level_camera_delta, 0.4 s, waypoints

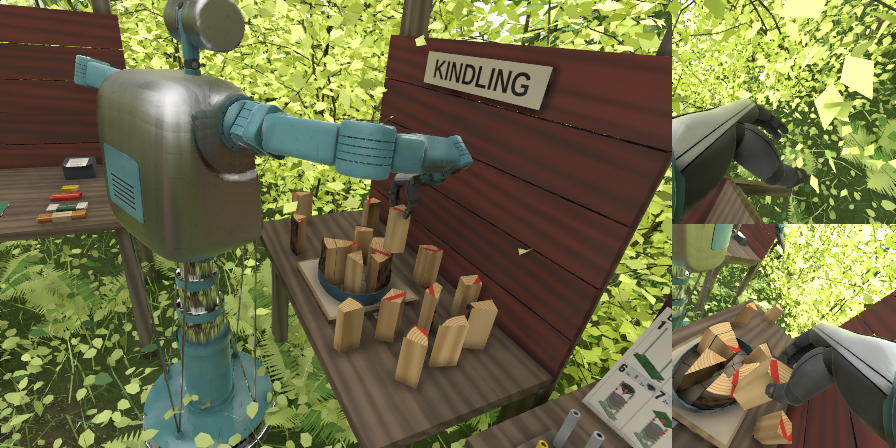R 204 399 885, -4 99 10, -43 -11 90, 36, tips 16 21 124, 21 71 125, 4 74 125. L -514 452 1531, 0 100 0, -20 0 -98, 62, tips 15 -8 124, 21 -85 126, 4 -85 126. Base. Camera 1487, 4 46 89, 100 -8 0

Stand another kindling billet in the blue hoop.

R435500499499427501485t501518496i499490497m500492498 L500500500500500500499t500500500i500500500m500500500 B500500500
